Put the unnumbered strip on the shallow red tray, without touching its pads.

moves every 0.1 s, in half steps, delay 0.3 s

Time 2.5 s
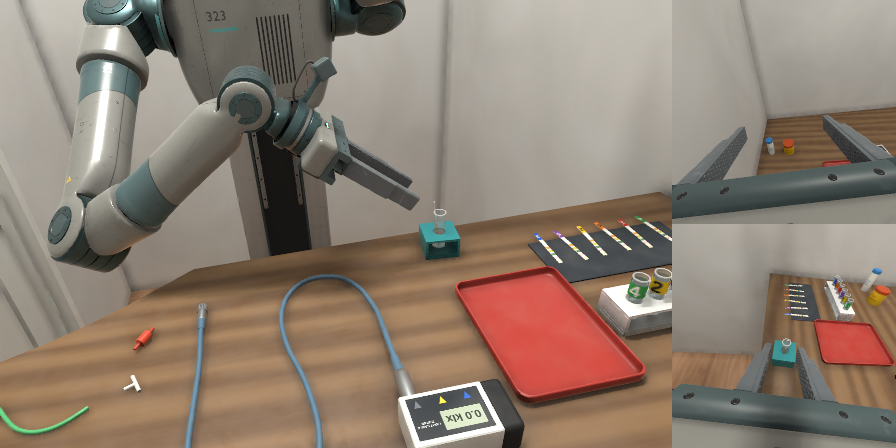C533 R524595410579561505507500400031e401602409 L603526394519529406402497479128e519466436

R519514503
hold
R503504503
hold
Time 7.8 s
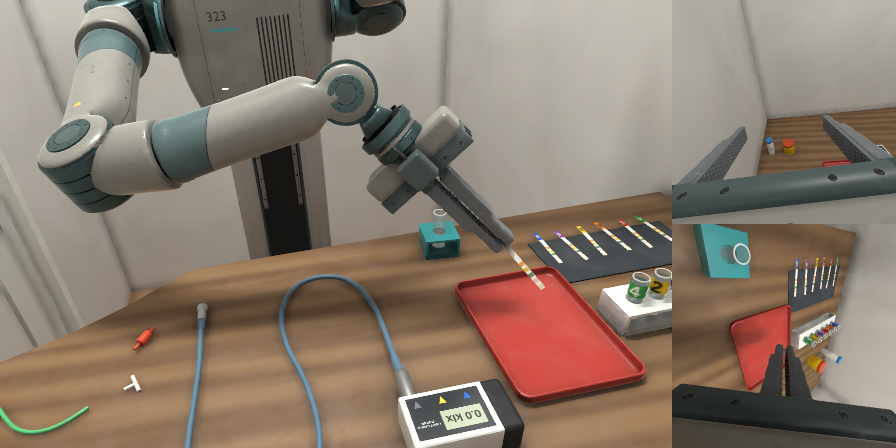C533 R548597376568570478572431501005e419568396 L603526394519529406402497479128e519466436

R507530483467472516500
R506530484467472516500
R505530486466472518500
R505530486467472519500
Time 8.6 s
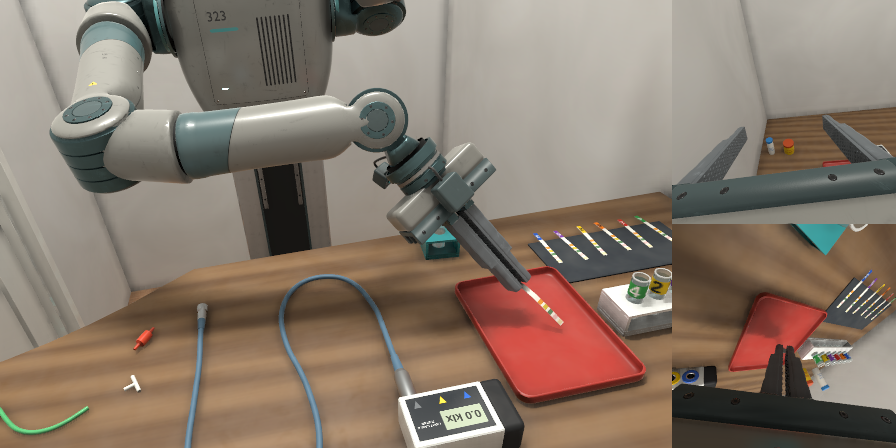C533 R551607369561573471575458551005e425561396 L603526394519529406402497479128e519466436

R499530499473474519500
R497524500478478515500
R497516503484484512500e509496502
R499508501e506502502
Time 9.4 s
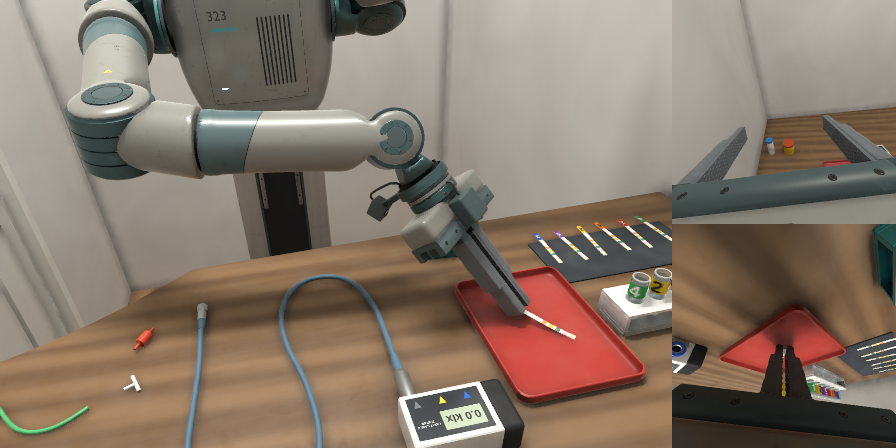C533 R552616368556575465562489578005e430557397 L603526394519529406402497479128e519466436

hold
hold
hold
R497496503
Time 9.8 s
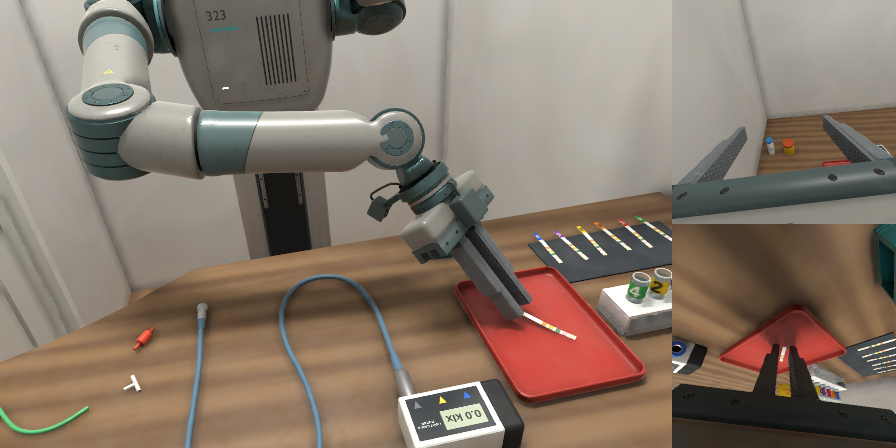C533 R552616368556575465562489578016e430558397 L603526394519529406402497479128e519466436

R497482503
R493460505
R484428509
R473406516500500500540
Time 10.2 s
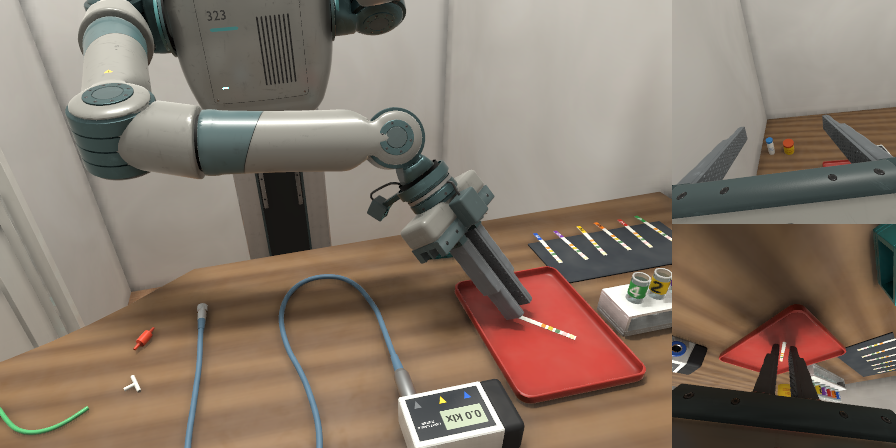C533 R552615368556576465562489578016e430557397 L603526394519529406402497479128e519466436

R466404520500500500540
R467422522500500500540
R478452515500500500515
R489478509
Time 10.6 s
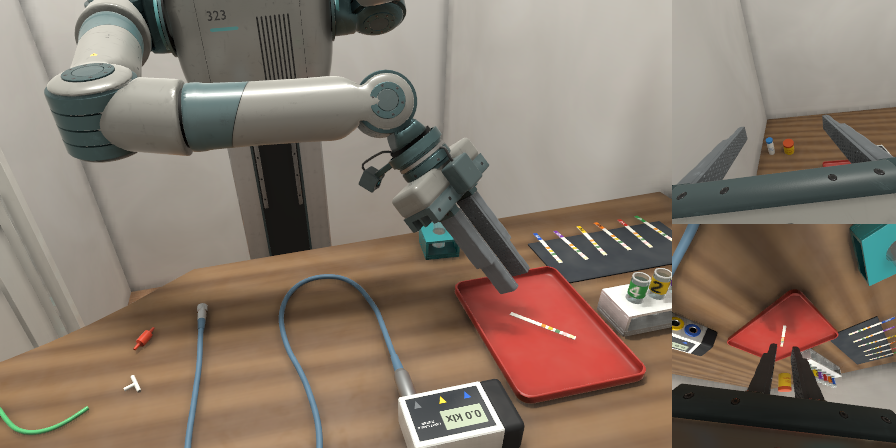C533 R549603370556575465562489577040e427551395 L603526394519529406402497479128e519466436

hold
hold
hold
hold
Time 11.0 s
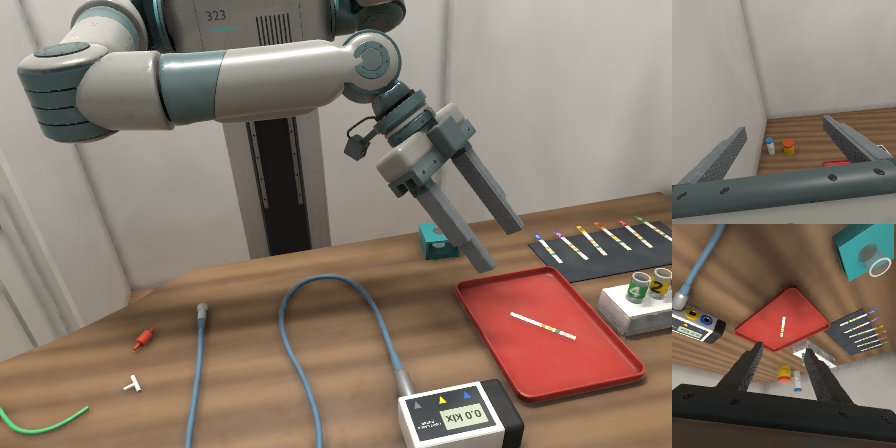C533 R546595372556575465562489577070e423544394 L603526394519529406402497479128e519466436

hold
hold
hold
hold
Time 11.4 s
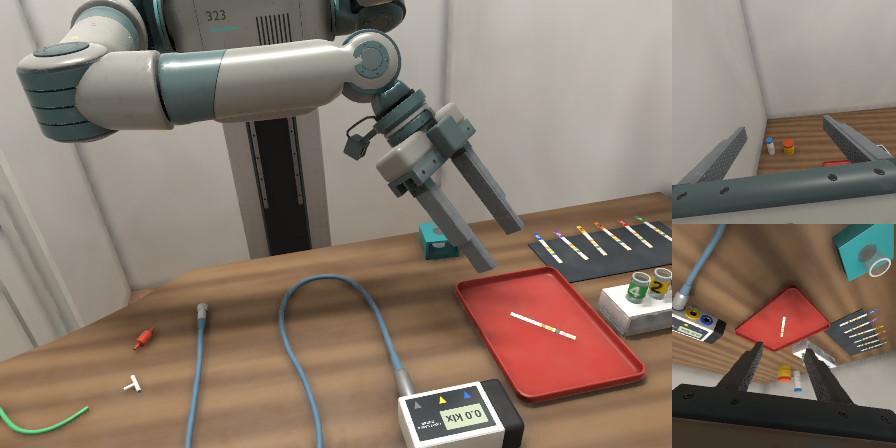C533 R545594372556575465562489577070e423544394 L603526394519529406402497479128e519466436

hold
hold
hold
hold
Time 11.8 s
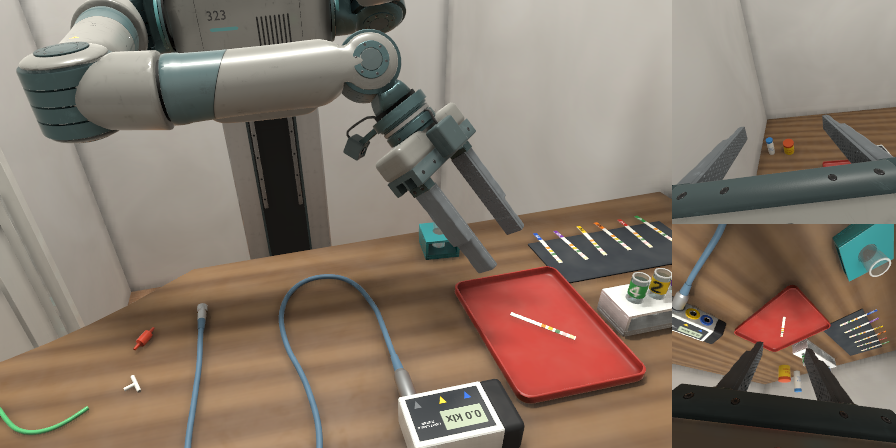C533 R545594372556575465562489577070e423544394 L603526394519529406402497479128e519466436

done
